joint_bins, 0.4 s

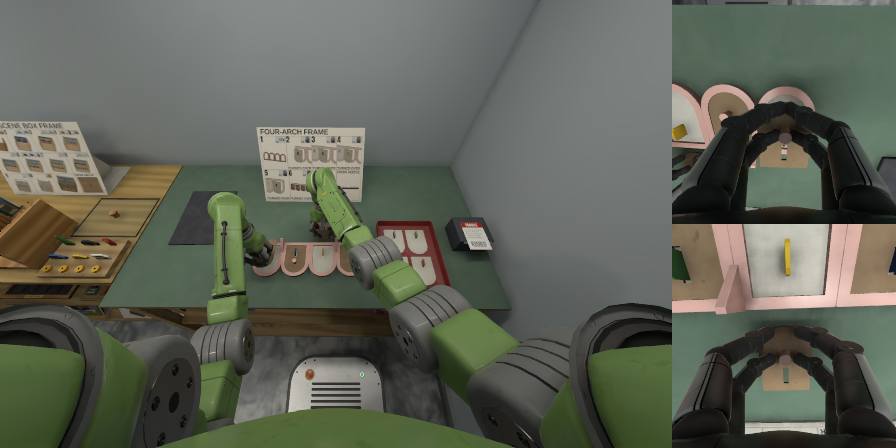R joints -25 40 15 37 143 115 77, 591 44 24, -4 0 -100, 1 100 0, 20, tips 18 -17 146, 18 18 146, -18 18 146, -18 -18 147. L joints 11 -26 75 58 61 -145 -42, 444 251 76, -5 -7 -100, 0 100 -7, 0, tips 18 7 146, 18 -4 146, -18 -10 146, -18 14 146. Torso joints 726. Base. Head 0 54. Camera 107 1 752, 58 0 -81, 0 -100 0

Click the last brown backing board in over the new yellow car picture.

128 129 126 127 129 126 129 17 128 132 128 128 124 128 128 124 128 128 133 128 127 134 100 139 108 156 108 0 128 128 128 128 128 128 128 128 128 128 128 128 128 128 128 128 128 128
